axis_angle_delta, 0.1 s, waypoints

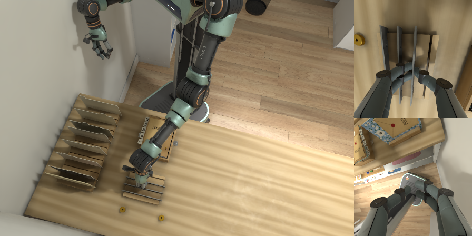R 318 -180 171, 10 37 -93, 35 -88 -31, 7, tips 0 -12 145, 12 12 146, -12 12 146. L 551 378 35, 9 6 -99, -83 -55 -11, 0, tips 0 8 145, 12 -7 147, -12 -7 147. Base. Camera 661 627 1245, -32 -28 -90, -74 67 5

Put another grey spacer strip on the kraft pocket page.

right position: 0.0 0.0 -0.1; rotation: 0.53 0.71 -0.46 0.2; gripper: 0.7; thumb: 0.0 0.0 0.0; index: 0.0 0.0 0.0; middle: 0.0 0.0 0.0
left position: 0.0 0.0 0.0; rotation: -0.98 -0.17 0.11 0.7; thumb: 0.0 -2.3 -1.4; index: 0.0 1.9 -1.0; middle: 0.0 1.7 -0.9
base: -0.1 0.0 0.0
